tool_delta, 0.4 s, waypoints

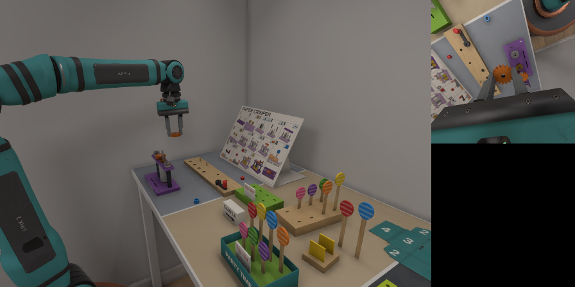R -166 245 914, 1 100 0, -94 0 -34, 34. Base. Camera 1281, -1 31 95, 100 4 0

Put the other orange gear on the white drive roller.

R453549534500499481493 B500500500
